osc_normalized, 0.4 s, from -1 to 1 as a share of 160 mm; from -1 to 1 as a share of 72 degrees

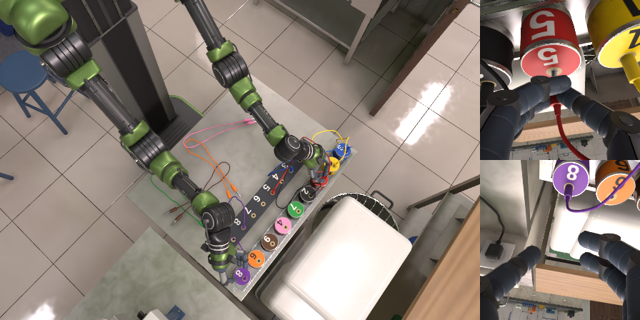R 837 -340 222, 53 -2 -85, -24 96 -17, 36, tips 0 -27 146, 12 26 147, -12 26 146. L 854 146 103, 60 0 -80, 22 96 18, 0, tips 0 6 143, 12 1 143, -12 -14 148. Base. Camera 855 -362 1369, -21 26 -94, 76 65 1

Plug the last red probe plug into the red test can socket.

[0.002, 0.000, -0.002, 0.000, 0.000, 0.000, 0.43, 0.000, 0.000, 0.000, 0.000, 0.000, 0.000, 0.000, 0.000, 0.000, 0.026, -0.007, 0.074, 0.019, 0.051, -0.103, 0.76, 0.000, 0.185, 0.075, 0.000, -0.148, 0.051, 0.000, -0.144, 0.056, 0.000, 0.000, 0.000]
